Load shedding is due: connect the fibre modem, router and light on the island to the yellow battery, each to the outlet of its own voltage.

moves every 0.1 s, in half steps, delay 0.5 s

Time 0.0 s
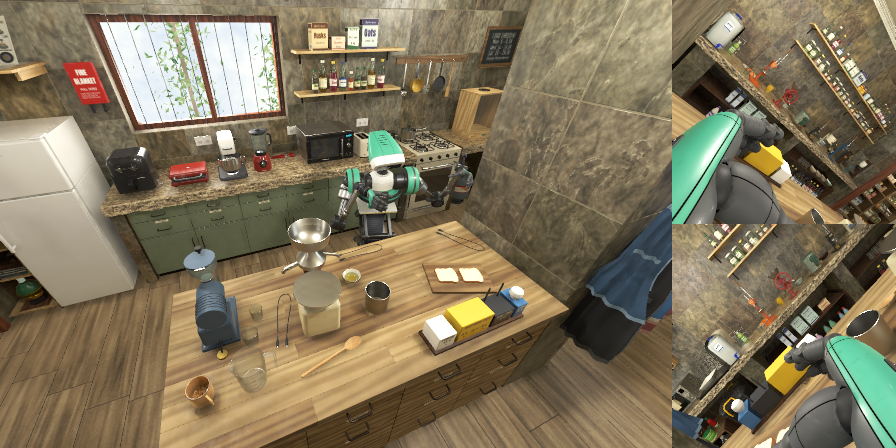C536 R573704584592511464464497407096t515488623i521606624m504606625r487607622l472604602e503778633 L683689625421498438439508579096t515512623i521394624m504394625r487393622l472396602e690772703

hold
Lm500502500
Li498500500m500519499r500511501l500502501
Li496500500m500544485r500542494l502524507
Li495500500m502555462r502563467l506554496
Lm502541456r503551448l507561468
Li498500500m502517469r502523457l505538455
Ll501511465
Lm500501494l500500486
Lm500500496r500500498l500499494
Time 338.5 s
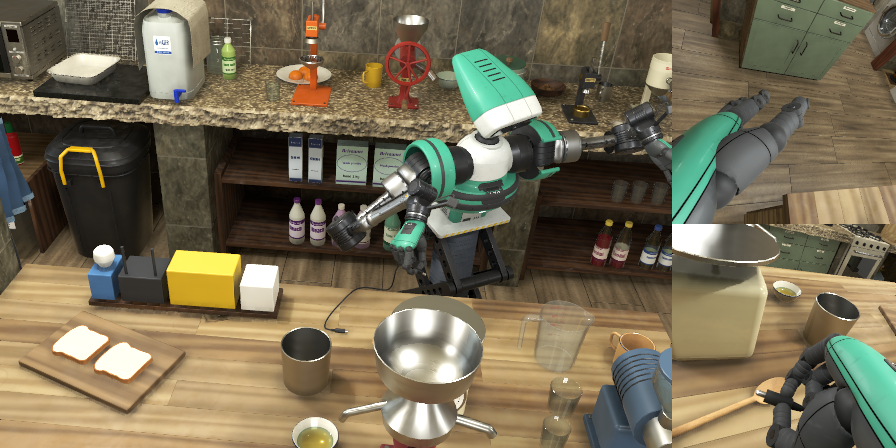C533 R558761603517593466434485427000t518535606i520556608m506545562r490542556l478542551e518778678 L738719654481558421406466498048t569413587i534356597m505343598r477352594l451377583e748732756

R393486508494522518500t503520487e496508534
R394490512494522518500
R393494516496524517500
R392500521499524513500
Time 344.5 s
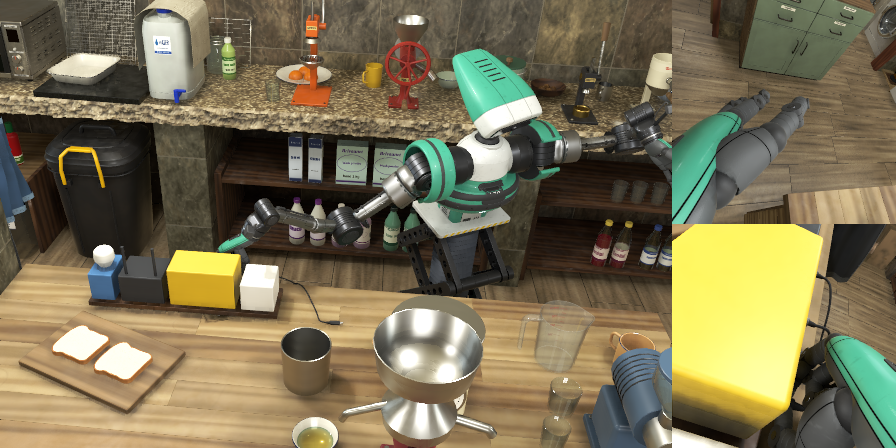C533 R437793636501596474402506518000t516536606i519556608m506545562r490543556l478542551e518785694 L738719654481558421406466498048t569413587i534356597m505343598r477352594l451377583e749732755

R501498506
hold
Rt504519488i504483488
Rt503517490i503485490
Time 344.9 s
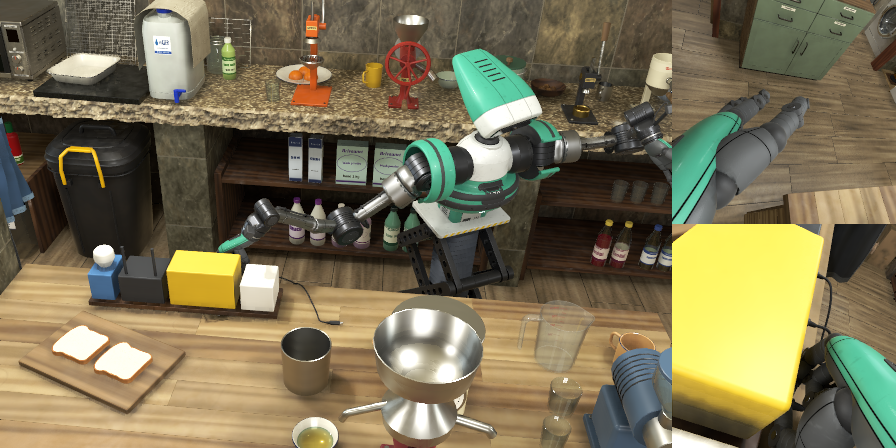C533 R437793636501596473402506517000t517535606i519556608m506545562r490543556l478542551e518786695 L738719654481558421406466498048t569413587i534356597m505343598r477352594l451377583e748732755

Ri503484489
Rt503519488i504483488
Rt502512494i502489494
R500498500t500501500i500499500
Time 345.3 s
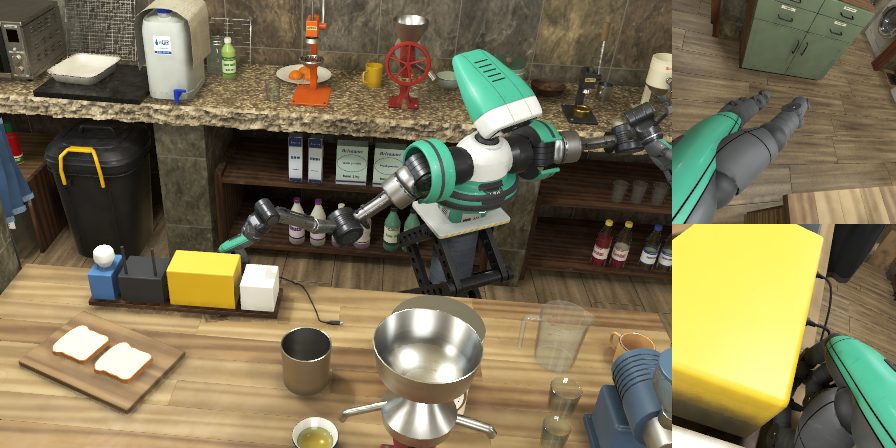C533 R437793636501596473402506517000t518535606i519555608m506545562r490543556l478542551e518786695 L738719654481558421406466498048t569413587i534356597m505343598r477352594l451377583e748732755

Rt500499500i500501500
R500498500t500498500i500502500
R500496500t500498500i500502499
R499494502t500497500i500502499
R500486508499498502500t500494500i499507500m500499504r500499502l500499501
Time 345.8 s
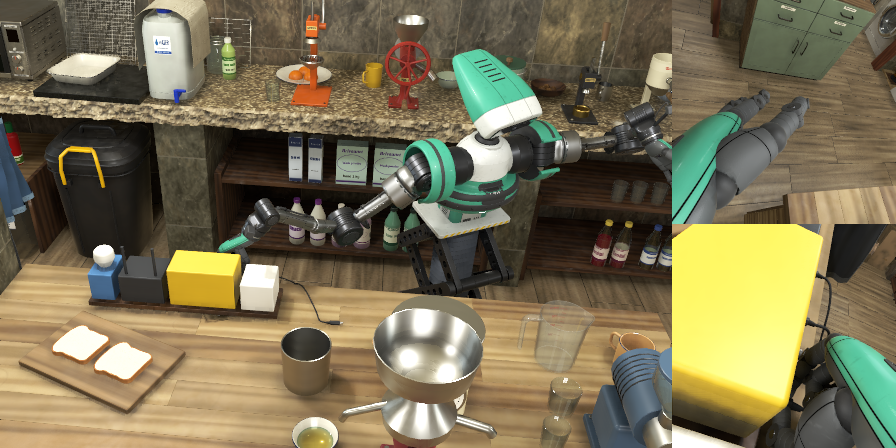C533 R437793636501596474402506517001t518535607i519556608m506545562r490543556l478542551e518786695 L738719654481558421406466498048t569413587i534356597m505343598r477352594l451377583e749732755

R501474520497496505500t500496500m500499506r500498506l501498505e498500519
R503458528494490510500t499499500i499505500m500500506r500499504l500499504
R507442527491478515500m500500506r500497504l500499503
R511432520492470518500m500499505r500498504l500500502
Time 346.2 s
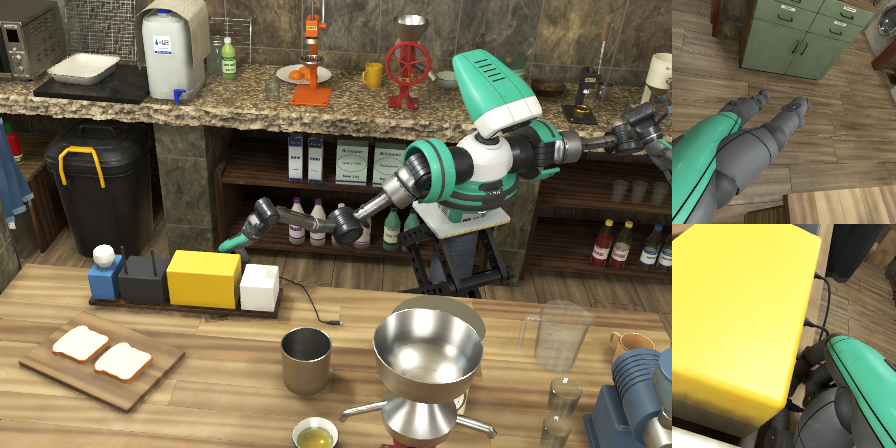C533 R437792637501596474402506517006t518531607i519559607m506545563r490543556l478542551e518786695 L738719654481558421406466498048t569413587i534356597m505343598r477352594l451377583e749732755

R514428507491468521500m500499504r500499505
R521430495491470521500m500500502l500500502
R529436483491470523500m500500502
R537446474491468523500m500500501l500500502
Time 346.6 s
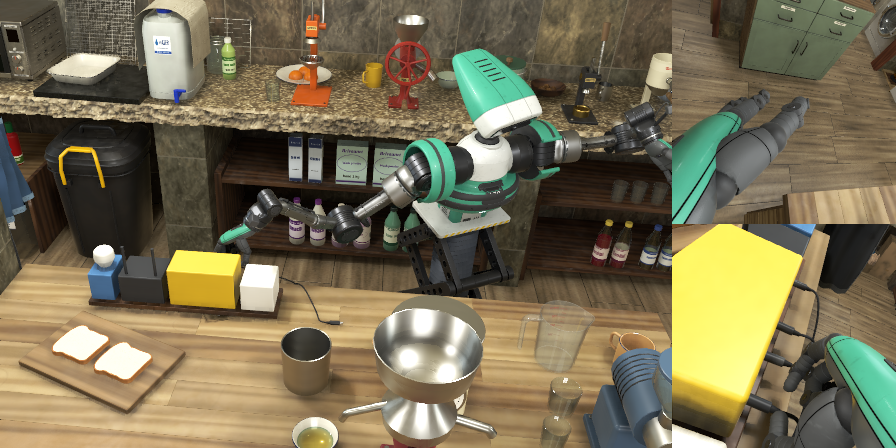C533 R438782641496595469400498506011t517529607i518565608m506544571r490540562l478540555e518787699 L738719654481558421406466498048t569413587i534356597m505343598r477352594l451377583e748732756

R546458468489468521500
R555470464489470521500e517520512
R558478459491470523500
R560484458491468523500l501499501
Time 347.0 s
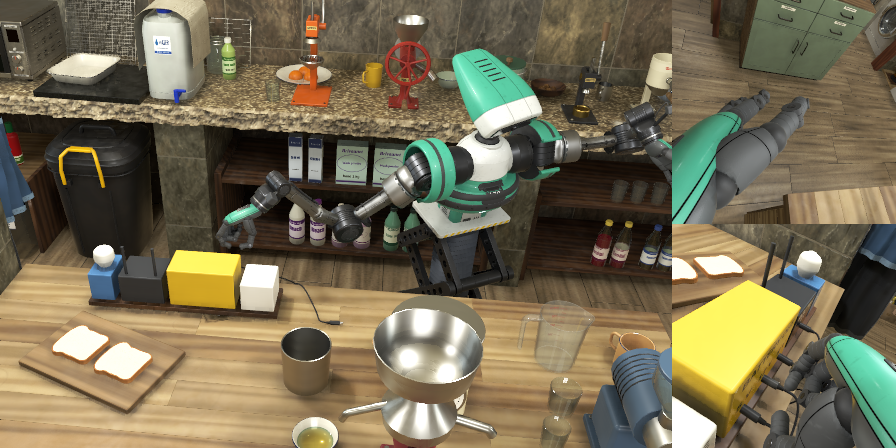C533 R442770640490592463402484487011t517529607i517565608m506544574r490540566l478540558e519788701 L738719654481558421406466498048t569413587i534356597m505343598r477352594l451377583e748732756

R560488458489468521500
R563494456490468519500
R565496455490466519500
R569498452495466514500
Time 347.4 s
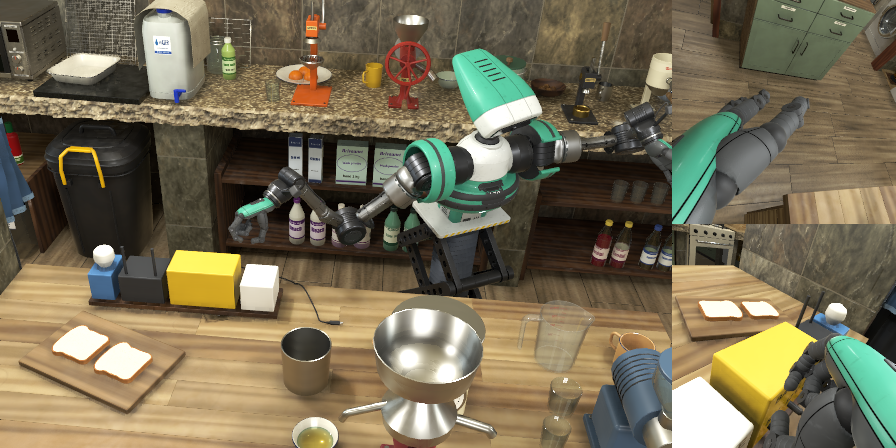C533 R452763632484587454412466467010t517529607i517565608m506543574r490540566l478540559e522791704 L738719654481558421406466498048t569413587i534356597m505343598r477352594l451377583e748732755

R570502450501464506500
R570502450510464498500
R567506453514464490500
R563510456517466487500
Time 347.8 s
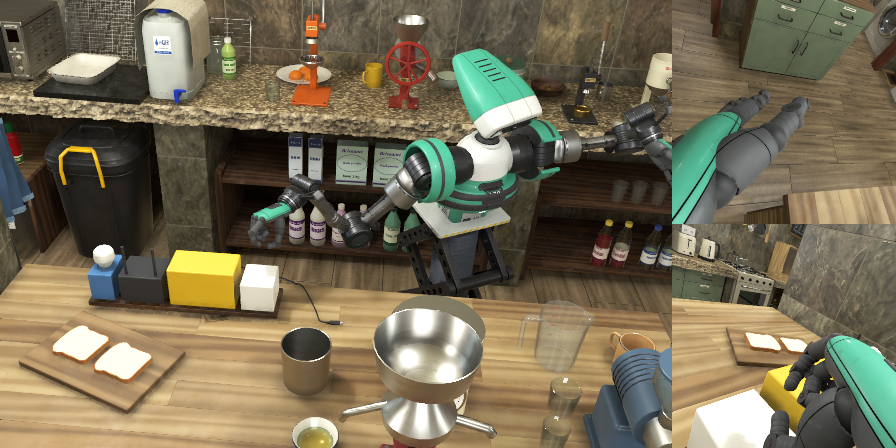C533 R465761622483582445428451451010t517529607i517565608m506543574r490540566l479539560e527796705 L738719654481558421406466498048t569413587i534356597m505343598r477352594l451377583e748732755

R561514456517466485500e472472480
R559520457517468485500
R556530459517468487500
R551540463519468487500
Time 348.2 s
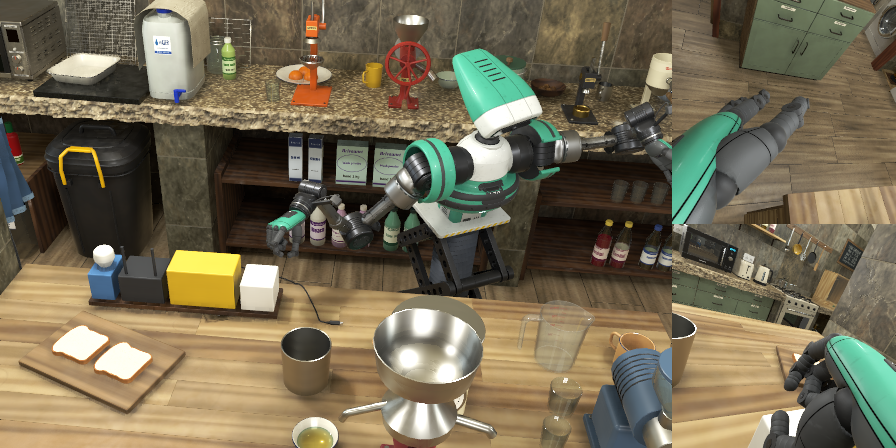C533 R481762612497585447443455431010t517529607i517565608m506543574r490540566l479539560e525795703 L738719654481558421406466498048t569413587i534356597m505343598r477352594l451377583e748732755

R540552470519468487500
R530564478517468487500
R523570484518468489500
R517574485517468487500
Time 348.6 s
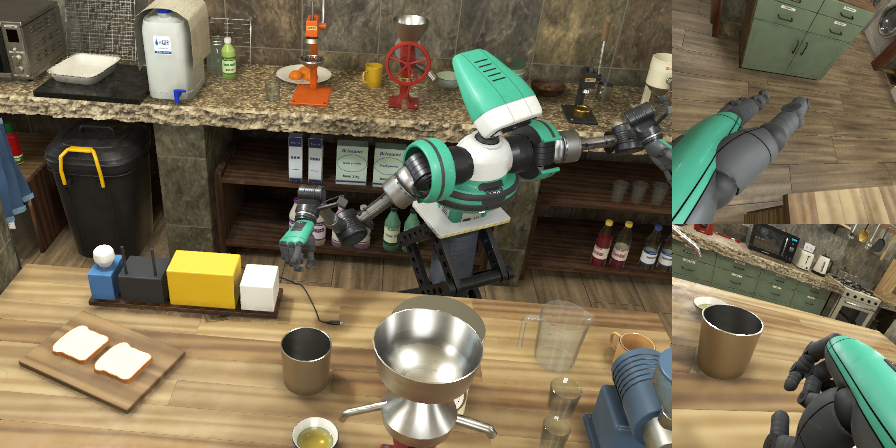C533 R495768602519591462460472413010t517529607i517565608m506543574r490540566l479539560e521789699 L738719654481558421406466498048t569413587i534356597m505343598r477352594l451377583e748732755

R514574488517468487500
R508568492516472488500
R503548497512478491500
R502530500507488494500
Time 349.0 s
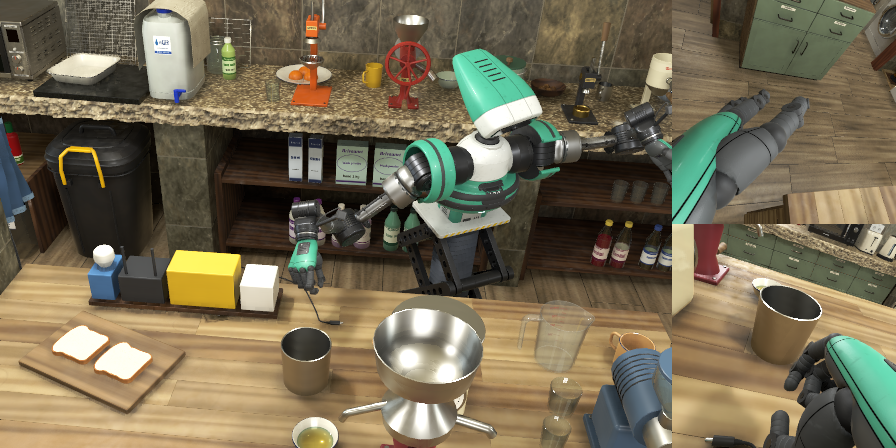C533 R501780599532592479477486404010t517529607i517565608m506543574r490540566l479539560e519787695 L738719654481558421406466498048t569413587i534356597m505343598r477352594l451377583e748732755

hold
R500502500500498500500
R498498500500500500500
hold
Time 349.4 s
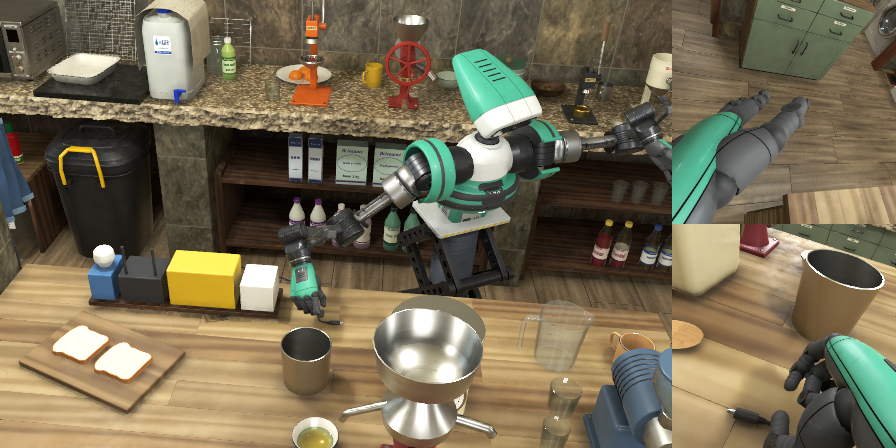C533 R504794598543590498498499400010t517529607i517565608m506543574r490540566l479539560e518785691 L738719654481558421406466498048t569413587i534356597m505343598r477352594l451377583e748732755

R504502501
R513508503
R522516505500498500500
R531526507500496500500
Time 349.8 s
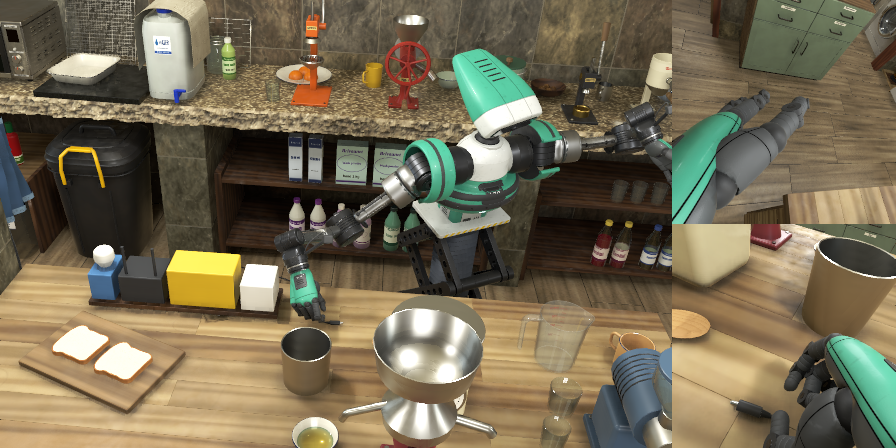C533 R504795598544590499499499400010t517529607i517565608m506543574r490540566l479539560e518784690 L739719654481558421406466498048t569413587i534356597m505343598r477352594l451377583e748732755

R528530505502496500500
R517528504502496500500
R506520501
R502516500
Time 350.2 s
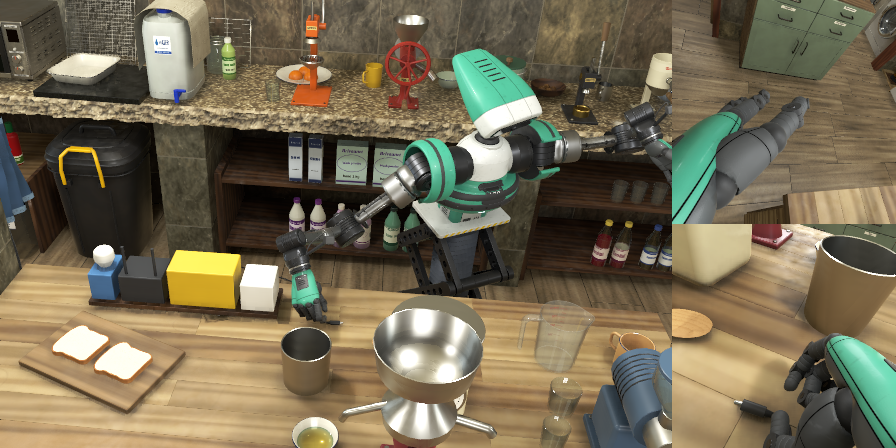C533 R506797598544590499499499400010t517529607i517565608m506543574r490540566l479539560e519786691 L738719654481558421406466498048t569413587i534356597m505343598r477352594l451377583e748732755

R500510500
hold
hold
hold
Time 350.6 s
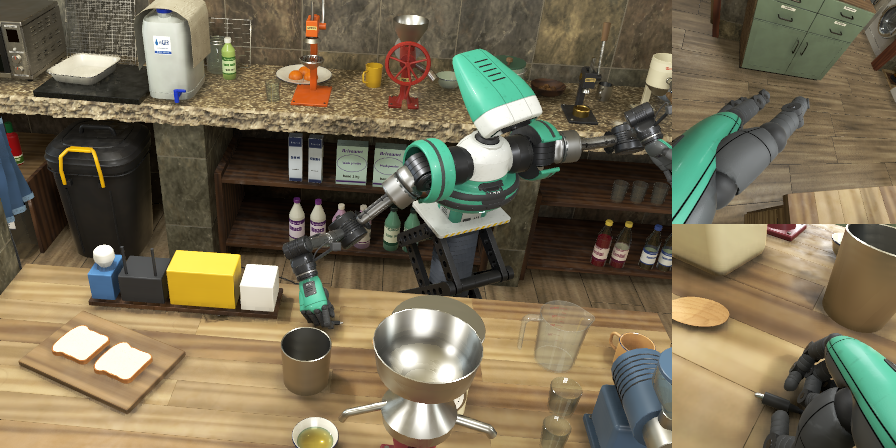C533 R510803599544590501502500400010t517529607i517565608m506543574r490540566l479539560e521789693 L738719654481558421406466498048t569413587i534356597m505343598r477352594l451377583e748732755

R500502500t500505500i500495500
R500506500
Ri501495500
Ri501495500
Ri501495500
Rt499502500i500495500
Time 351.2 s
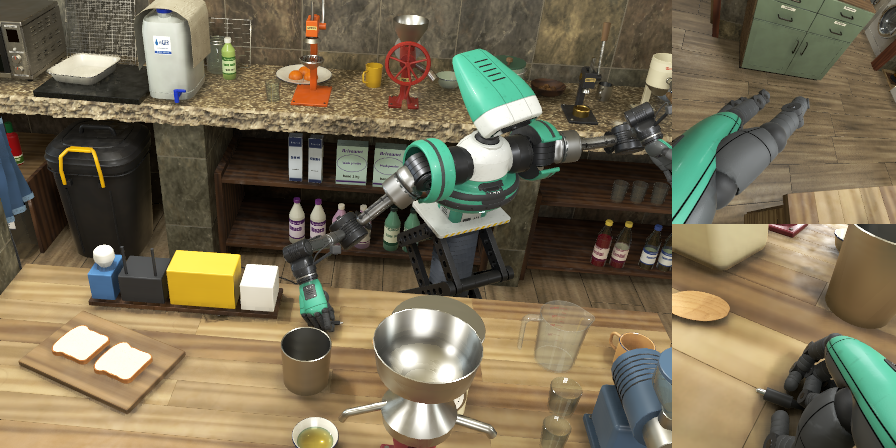C533 R510804599544590501502500400010t517529607i517565608m506543574r490540566l479539560e521789694 L738719654481558421406466498048t569413587i534356597m505343598r477352594l451377583e748732755

Rt500501498i500497498
R500502500t501510494i502491494m500500498r500500498l500500498
R499484504498502500500t502517490i504484489m500500497r500500497
R495460514498506500500t502517491m500500497l501500497
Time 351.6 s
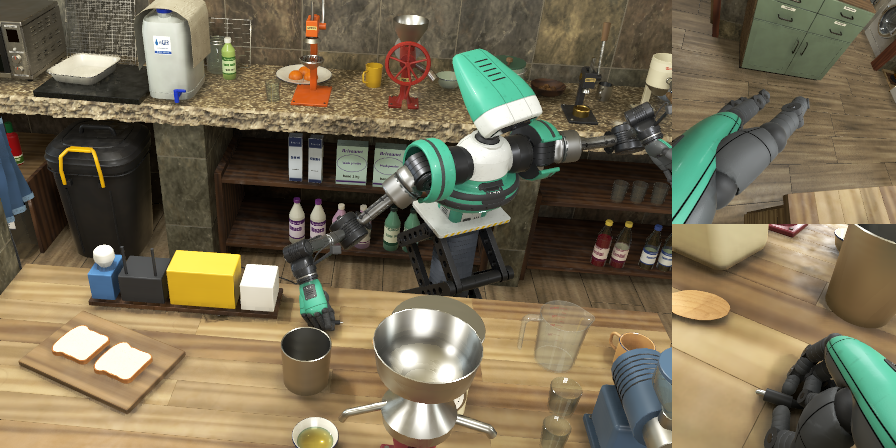C533 R510804599544590501502500400002t518534606i519558608m506543574r490540566l479539560e521789694 L739719654481558421406466498048t569413587i534356597m505343598r477352594l451377583e748732755

R487442538498518499500t501514493i502487493m500500497r500500497l501501497
R479438565500528498500t501509496i502491496m500500497r500500497
R473442583500534498500t501510495m500500497r500500497l500500498e507514562
R470446588500536498500t501512493i502488493m500500497r500500497l500500498
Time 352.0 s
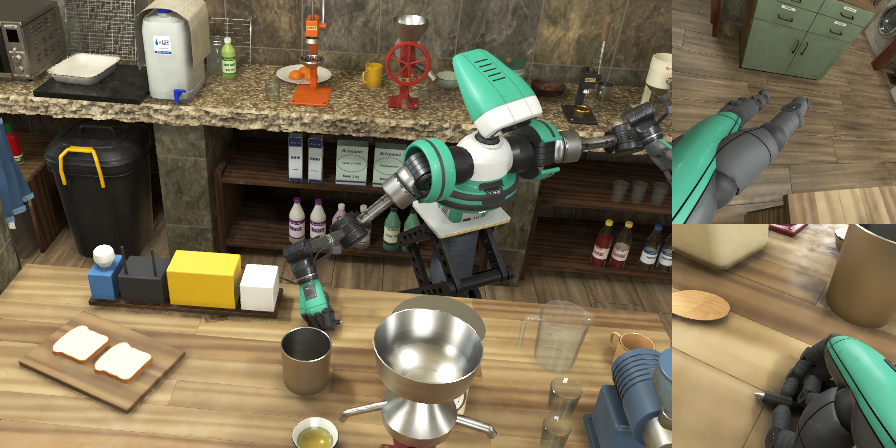C533 R510803599544590500501500400000t518535605i519556607m506543572r490540565l479539558e521789694 L738719654481558421406466498048t569413587i534356597m505343598r477352594l451377583e748732755

R470452588498536500500t501514492i501487491m500500497l500500498
R472454585498536500500t502516491i503485490m500500497r500501497l500501498
R472458585498534500500t502518489i504483488m500500497l500501498
R471460583498534500500t502520488i503482487
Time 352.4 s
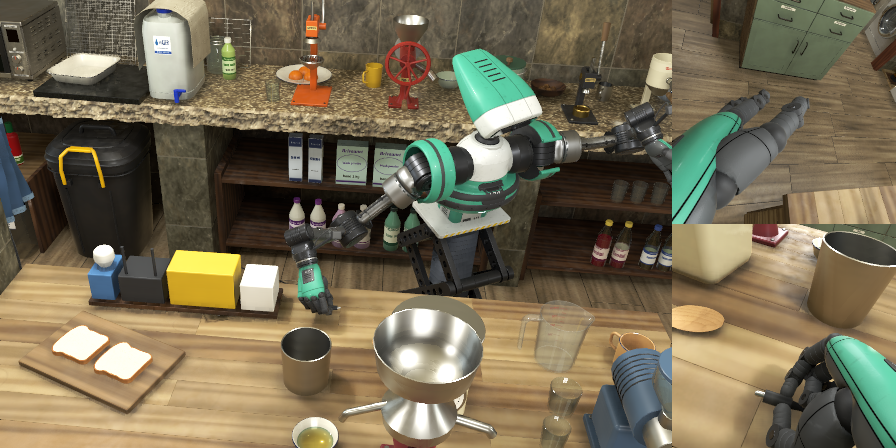C533 R507792608544590493487499401000t518535606i520556608m506544569r490540561l479540555e522791703 L739719654481558421406466498048t569413587i534356597m505343598r477352594l451377583e748732755

R470460579501534498500m500501498r499501499l500501499
R468462570507532494500t502521487i504480486r499501499l500501499
R462470545513528486500m500501499e474470521
R461478518514524480500e459454518
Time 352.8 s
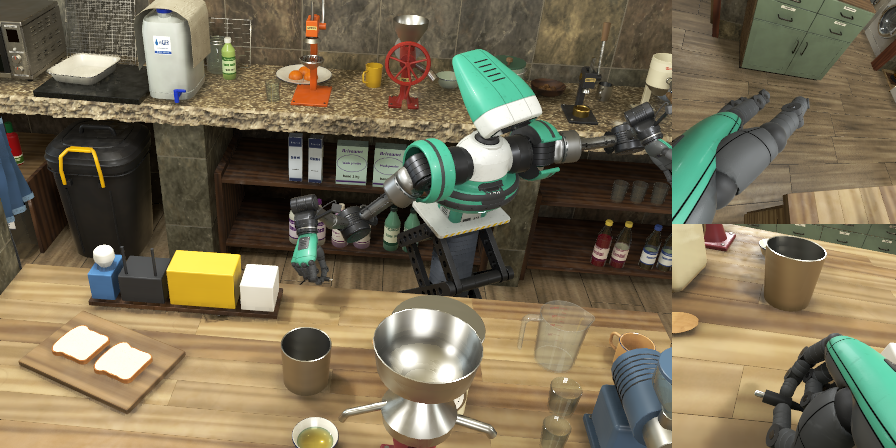C533 R501782626540590479461496408000t518535606i519556608m506544565r491540558l479540553e526795714 L738719654481558421406466498048t569413587i534356597m505343598r477352594l451377583e749732755

R470490497512518481500t502519488i504481487r500501499e464458513
R485498487507512488500t502515491i503485490m500501499l500501499e477472506
R495500489505504495500t501510494i502489493r500501499
R499500496501502498500t501510495i502490494r500501499
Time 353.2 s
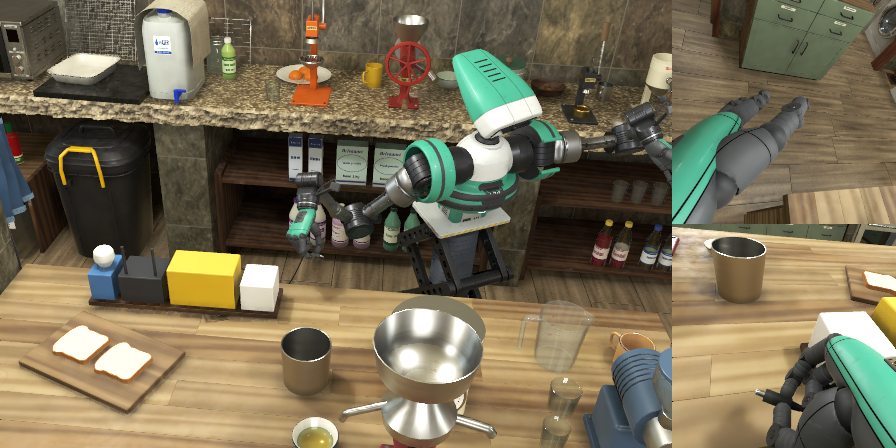C533 R494774642537589472438501422000t518536606i519556608m506545563r490542557l478542551e526793720 L739719654481558421406466498048t569413587i534356597m505343598r477352594l451377583e749732755

hold
hold
hold
B500499500
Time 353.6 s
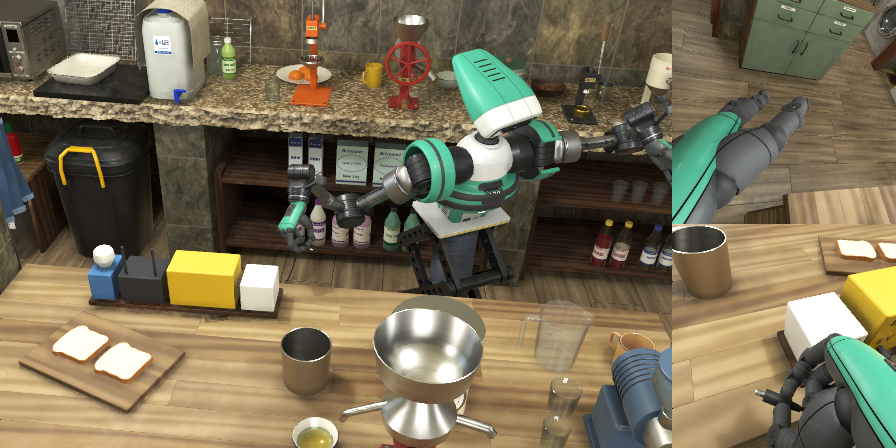C533 R490773641543586474432512428000t518535606i519556608m506546562r490542556l478542550e521787721 L738719654481558421406466498048t569413587i534356597m505343598r477352594l451377583e748732755

B498496498
B496491496
B494485494
B492480492
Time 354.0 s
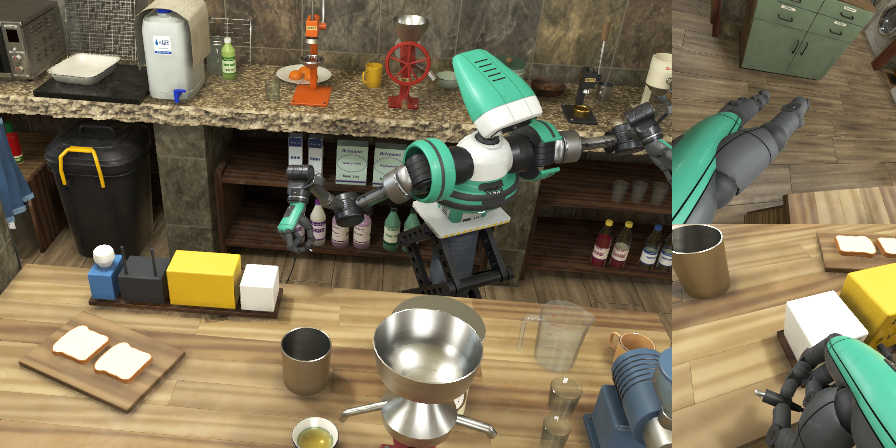C533 R490773640543586474431512428001t518535606i519556608m506546562r490543555l478543550e521787721 L738719654481558421406466498048t569413587i534356597m505343598r477352594l451377583e748732755

B489475490
B487470488
B486466486
B484463484
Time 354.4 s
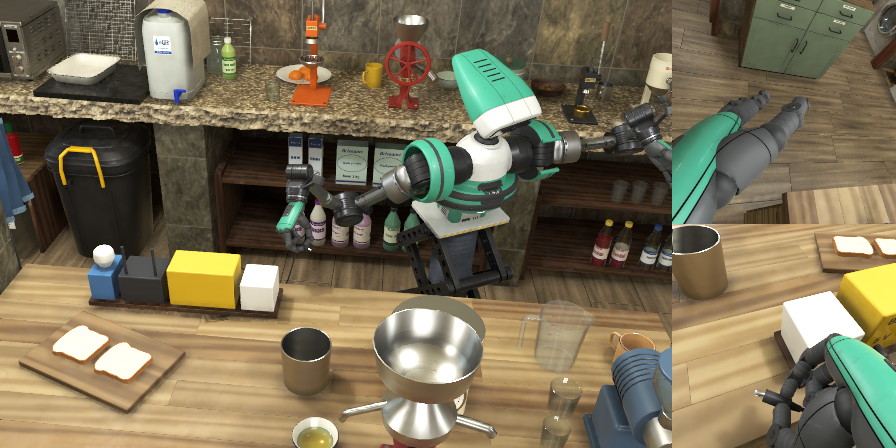C533 R487772641543586473431512429001t518535606i519556608m506546562r490543555l478543550e517787722 L736719653480558421406466499048t569413587i534356597m505343598r477352594l451377583e745732754

B482460483
B481457482
B480454481
B480452480
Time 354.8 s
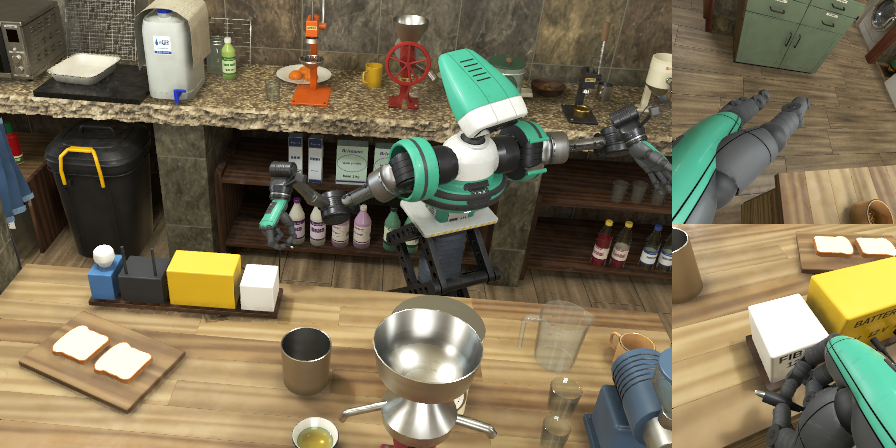C533 R469772646542586472428512431001t518535606i519556608m506546562r490543555l478543550e503787726 L718719648477558421406466502048t569413587i534356597m505343598r477352594l451377583e732732750

B479452479
B479452479
B479451480
B479452481
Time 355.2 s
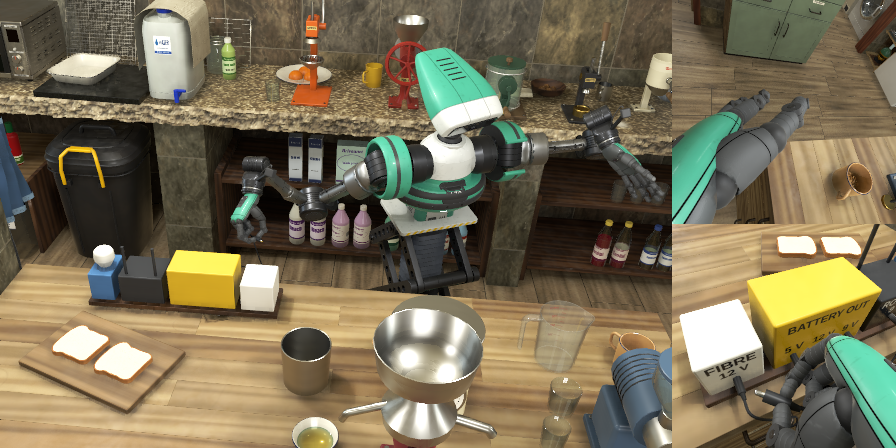C533 R445772654540586470425512435001t518535606i519556608m506546562r490543555l478543550e483787732 L694719643473558423406466507048t569413587i534356597m505343598r477352594l451377583e713732744

B480454481
B481456481
B482458482
B483461484
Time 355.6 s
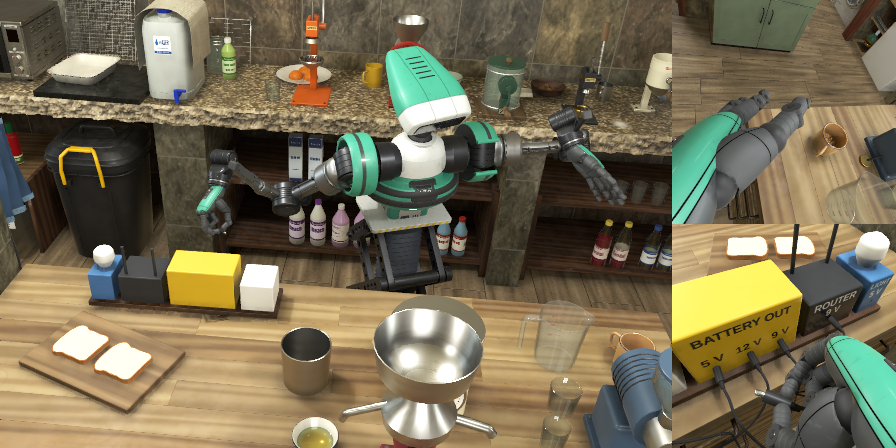C533 R421773663539586467421512439001t518535606i519556608m506546562r490543555l478543550e461787740 L669719639469558424407466512048t569413587i534356597m505343598r477352594l451377583e691732738

B485465486
B487469487
B489474489
B491478491
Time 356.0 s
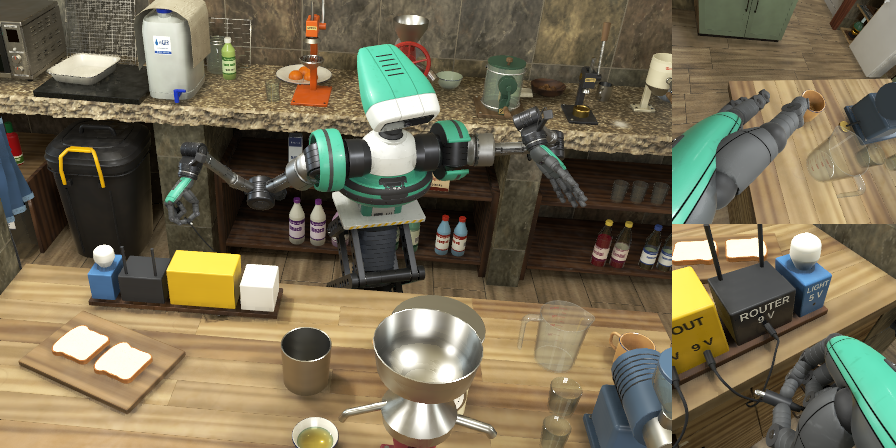C533 R394773676537586465418513444001t518535606i519556608m506546562r490543555l478543550e441787748 L639719636465558426408466518048t569413587i534356597m505343598r477352594l451377583e671732734

B493483493
B495489495
B497495497
hold
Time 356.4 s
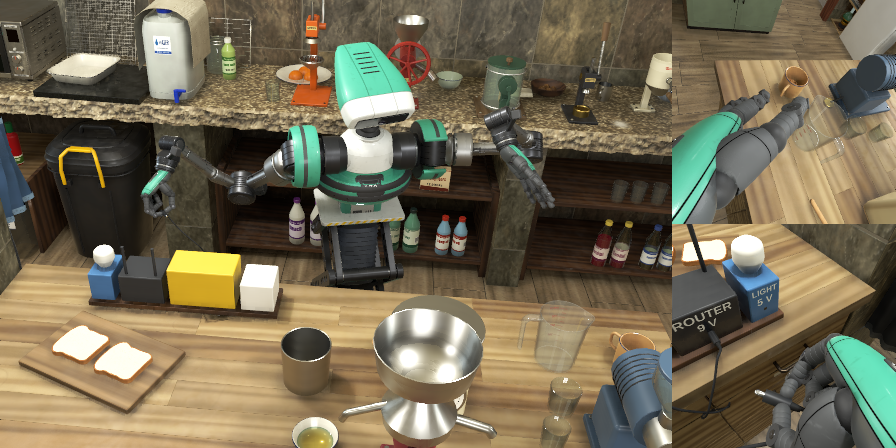C533 R378773684536586464416513447001t518535606i519556608m506546562r490543555l478543550e427787755 L622719636462558428408466521048t569413587i534356597m505343598r477352594l451377583e656732732

hold
hold
hold
hold
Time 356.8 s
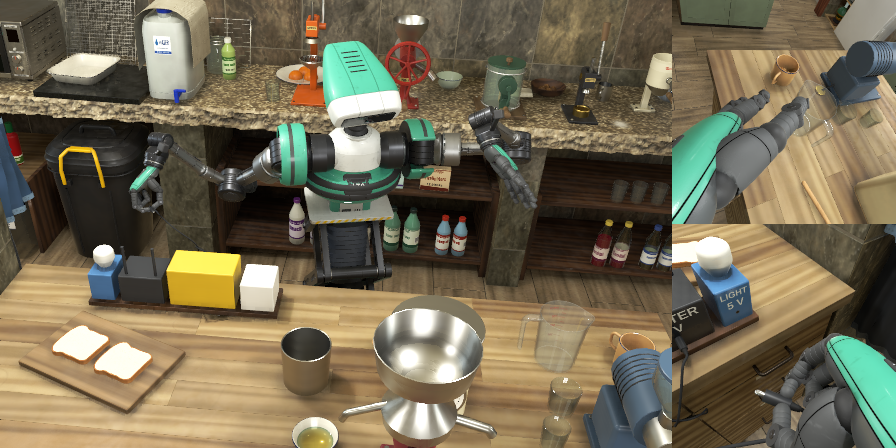C533 R370773688535586463415513449001t518535606i519556608m506546562r490543555l478543550e422787758 L614719636461558428409466522048t569413587i534356597m505343598r477352594l451377583e650732731

hold
hold
R500500498
R496502491501504494500
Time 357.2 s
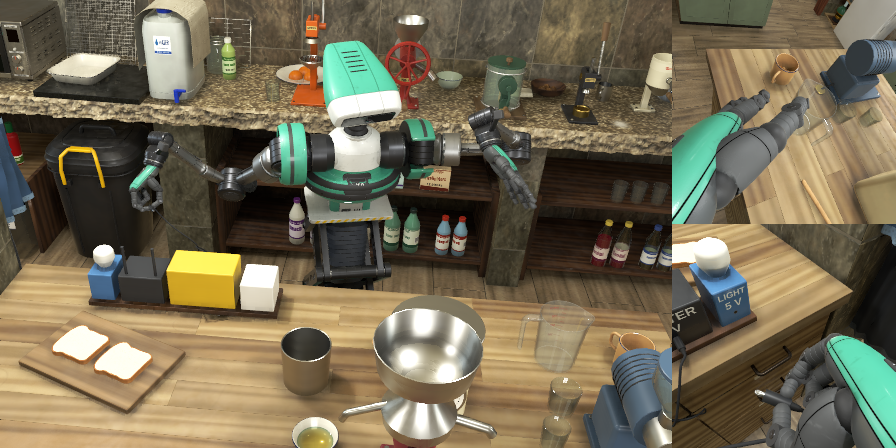C533 R371773688535586463415512449001t518535606i519556608m506546562r490543555l478543550e422787758 L614719635461558428409466523048t569413587i534356597m505343598r477352594l451377583e650732731

R489504480501508487500
R482508467503514481500
R479512456504518476500
R478516452506520474500
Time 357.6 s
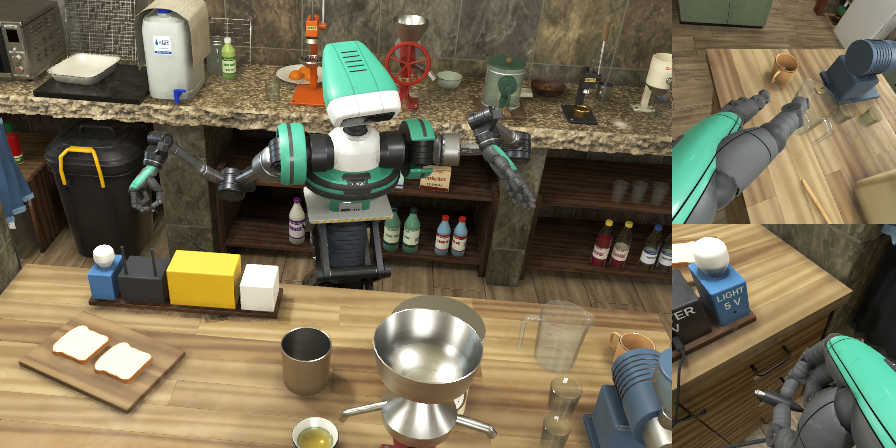C533 R371773688535586463415512449001t518535606i519556608m506546562r490543555l478543550e422787758 L614719636461558428409466523048t569413587i534356597m505343598r477352594l451377583e650732731

R478518452507520471500i502489493m500499501l500499501
R480518453508522473500
R480520453508522475500
R480524453510522475500t502514492i498487491l501500500
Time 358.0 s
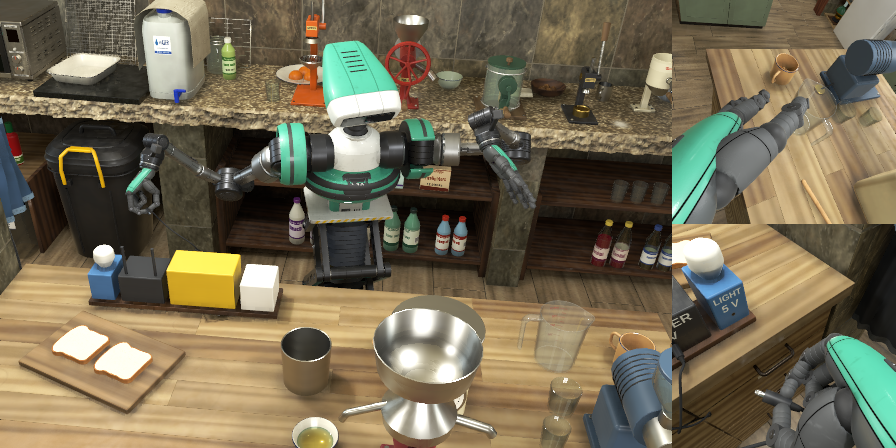C533 R368774682542582461413525457001t518535606i519556608m506546562r490543555l478543550e417784754 L614719636461558428409466523048t569413587i534356597m505343598r477352594l451377583e650732731

R481528455512522474500t502512493i496490493
R482532459513522476500t503514492i498488492
R485536463513522478500t503516491i499486491
R488540468513522478500t504515491
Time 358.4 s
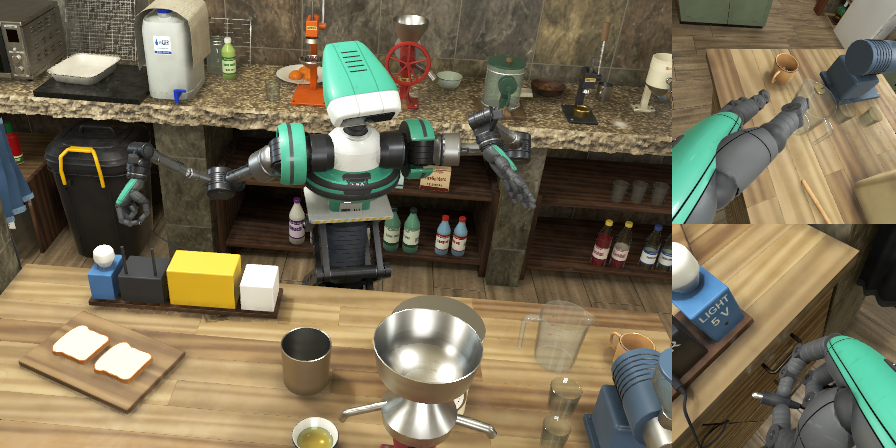C533 R364777673551575459414542470000t517535607i524555608m506545563r490543555l478542551e411780747 L614719636461558428409466523048t569413587i534356597m505343598r477352594l451377583e650732731

R489542474514522480500t505516491i501486491
R491536482513518485500t504518489i502484489
R495524489508512490500t503519488i503483488
R499512496503506495500t502515491i503486491m500501499
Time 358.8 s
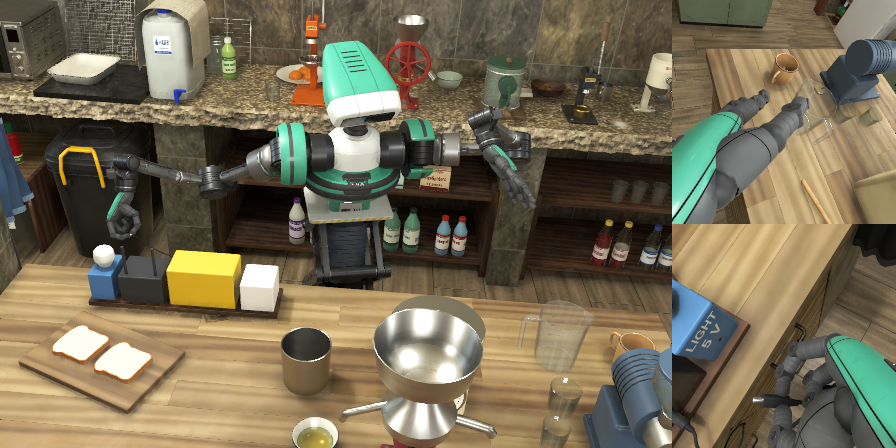C533 R360784664558569456420559488000t516535607i522555607m506545563r490543555l478542551e406775740 L614719635461558428409466523048t569413587i534356597m505343598r477352594l451377583e650732731

Rt502511494i502490494r500501499l500500499
Rt502510495i502491495r500501500
Ri501490494
Rl500500501
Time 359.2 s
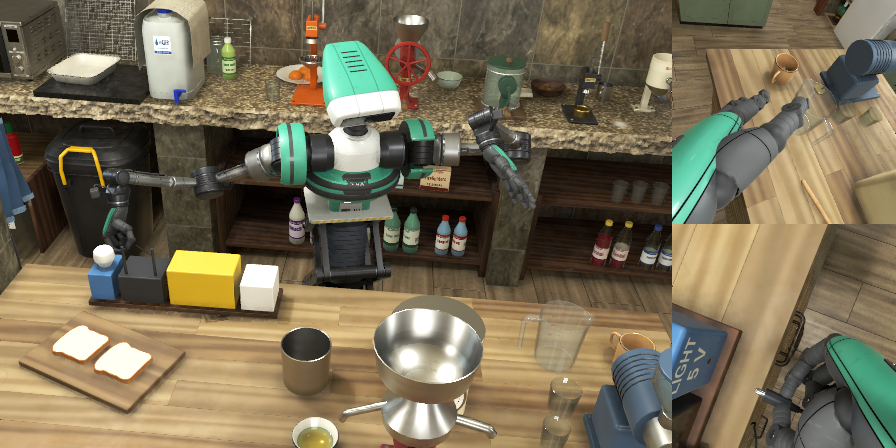C533 R358792658561565454429570505000t518535606i519555608m506545563r490543555l478542551e405773735 L614719635461558428409466523048t569413587i534356597m505343598r477352594l451377583e650732731

hold
hold
hold
hold
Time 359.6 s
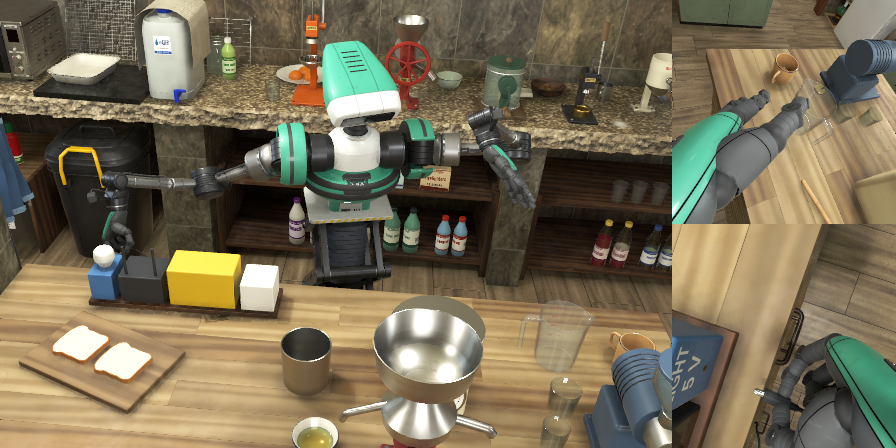C533 R358792658561564453429571506000t519535607i520555608m506546562r490544555l478542550e405774735 L614719636461558428409466523048t569413587i534356597m505343598r477352594l451377583e650732731

hold
hold
R497500488502500500500
R496502476502498501500
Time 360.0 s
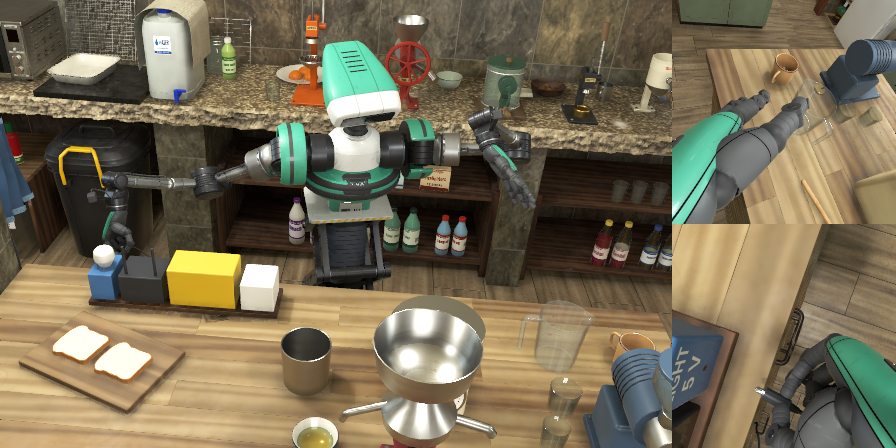C533 R358792658561565453429571506000t519535606i519555608m506546562r490544555l478542551e405774735 L614719636461558428409466523048t569413587i534356597m505343598r477352594l451377583e650732731

R494502468508490508500e485470481
R493502465514484515500
R495500462517482518500t501511494m500499501r500499500l501500500
R495500462517484518500t501510495
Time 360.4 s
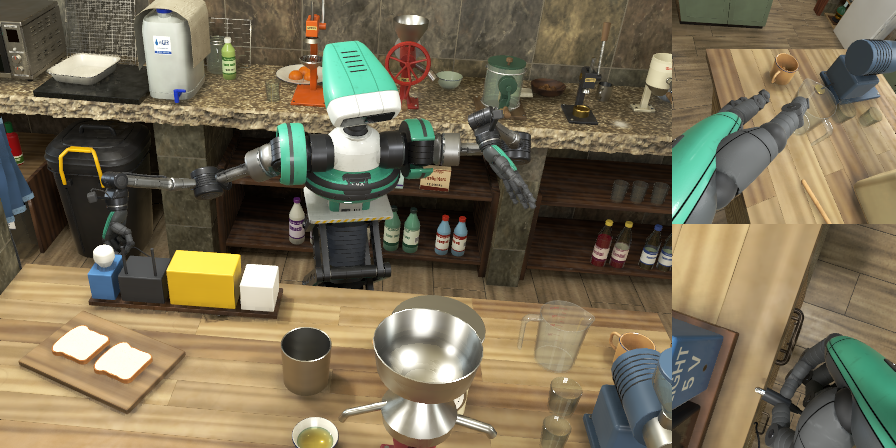C533 R358793658561565454429571506000t519535606i519555608m506546562r490544555l478542551e404773735 L614719636461558428409466523048t569413587i534356597m505343598r477352594l451377583e650732731

R497500472514488515500
R499498480509492510500t501511494
R499498486t501510495
R500498490500498502500
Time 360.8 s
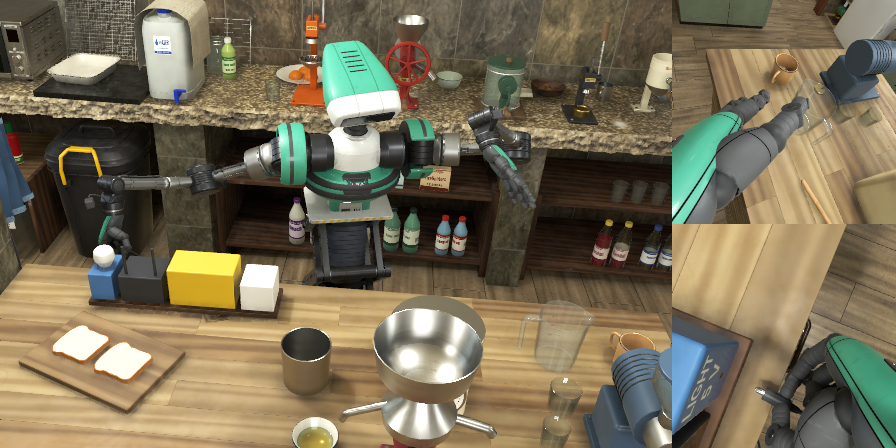C533 R357794652559572463424565505000t519535606i519555608m506546562r490544555l478542551e401766729 L614719636461558428409466523048t569413587i534356597m505343598r477352594l451377583e650732731

R500500492
R500500492
R498498492
R499500494
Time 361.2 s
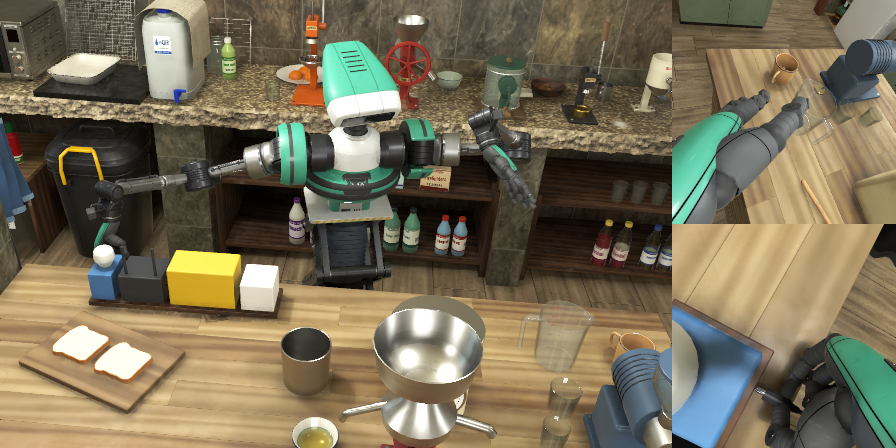C533 R356794646555580475418558504000t519535606i519555608m506545563r490543556l478542551e399761725 L614719635461558428409466523048t569413587i534356597m505343598r477352594l451377583e650732731

Rt501511494i502489493
Rt502513493i503487492
Rt502515492i502485490
Rt502517490i501483487
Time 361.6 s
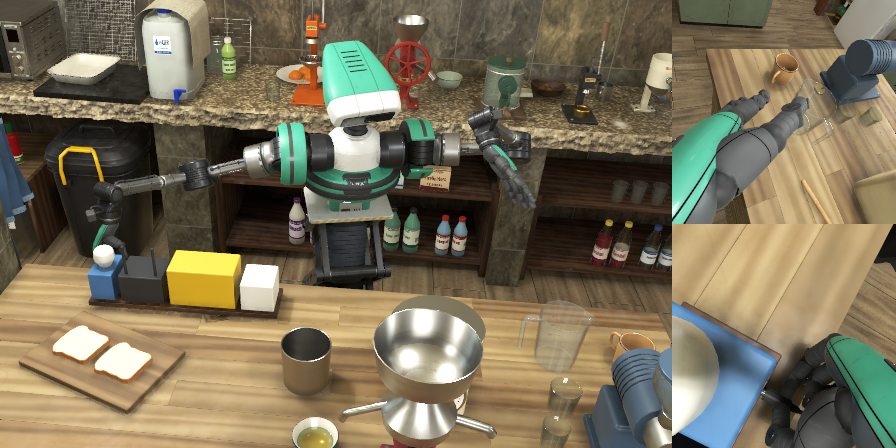C533 R356794645555580475418557504000t519535606i519555608m506545563r490543556l478542551e399760724 L614719636461558428409466523048t569413587i534356597m505343598r477352594l451377583e650732731

Rt503519489i504482487
Rt504521487i505481485
hold
R501500498
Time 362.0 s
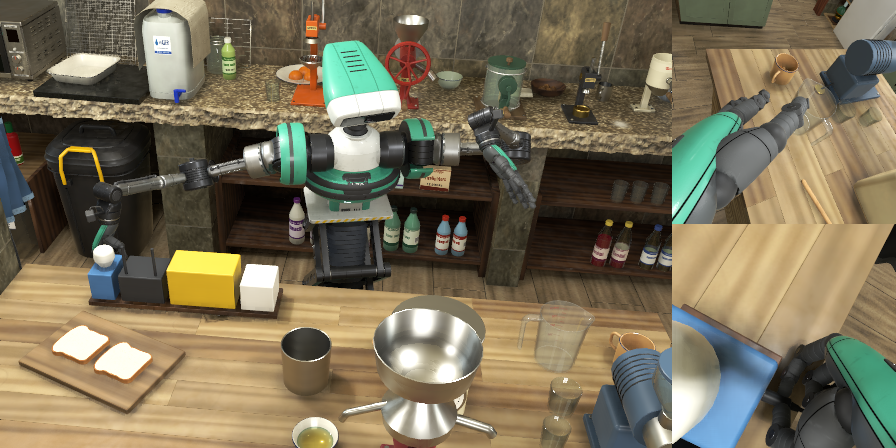C533 R355794644555580475418557504000t518535606i520555608m506545563r490543556l478542551e399760723 L614719636461558428409466523048t569413587i534356597m505343598r477352594l451377583e650732731

R501500496
R501500494
R500500492
R501498489
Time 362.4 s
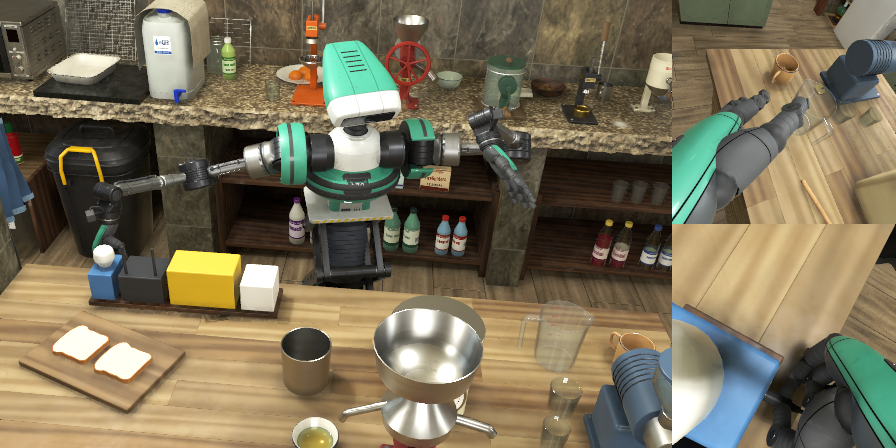C533 R356794644555580475418557504000t518535606i519555608m506545563r490543556l478542551e399760723 L614719636461558428409466523048t569413587i534356597m505343598r477352594l451377583e650732731

R501498487
R499500486
R501500485
R501500487
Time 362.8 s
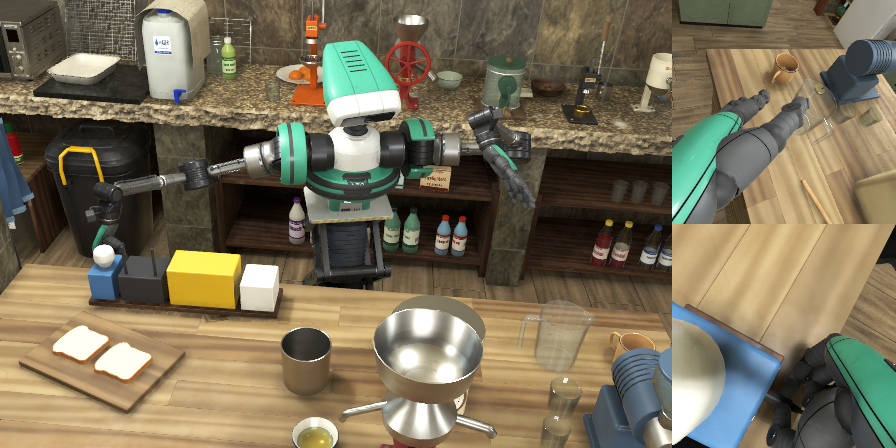C533 R356794644555580475418557504000t518535606i519555608m506545563r490543556l478542551e399760723 L614719636461558428409466523048t569413587i534356597m505343598r477352594l451377583e650732731

hold
R500498492
hold
hold
